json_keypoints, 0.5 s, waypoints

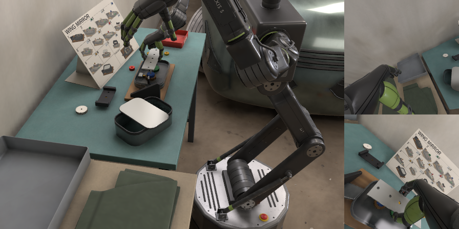R 441 -225 938, 1 -1 -100, 97 -26 1, 51, tips 15 15 124, 24 80 126, 6 80 126, -10 42 57, -22 41 52. L 459 382 1353, 0 0 -100, -100 0 0, 96, tips 15 12 123, 21 -106 124, 4 -106 125, -13 -107 122, -28 -104 102. Base. Camera 474 1226 1791, -7 -77 -63, -100 8 1
{"right": {"points": [440.3, -223.9, 1057.8, 407.1, -215.6, 937.5, 475.3, -233.8, 938.2], "thumb": [15.1, 14.6, 124.4], "index": [23.7, 80.1, 125.5], "middle": [6.2, 80.1, 125.6], "ring": [-10.2, 41.6, 56.6], "little": [-21.5, 41.4, 51.6]}, "left": {"points": [459.2, 382.1, 1473.1, 401.0, 381.9, 1353.2, 517.0, 381.9, 1353.0], "thumb": [15.1, 12.0, 123.1], "index": [21.1, -105.7, 124.2], "middle": [4.0, -106.2, 125.3], "ring": [-12.5, -106.9, 121.5], "little": [-28.1, -104.4, 102.2]}, "base": [0.0, 0.0, 0.000]}

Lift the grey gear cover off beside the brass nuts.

{"right": {"points": [430.7, -298.2, 1074.6, 409.9, -281.2, 954.4, 452.0, -317.3, 954.8], "thumb": [16.7, 36.6, 120.4], "index": [22.8, 67.7, 123.4], "middle": [5.5, 67.9, 122.2], "ring": [-10.2, 42.6, 55.6], "little": [-21.1, 41.4, 51.4]}, "left": {"points": [459.4, 382.0, 1473.0, 401.2, 381.8, 1353.1, 517.2, 381.8, 1352.9]}}
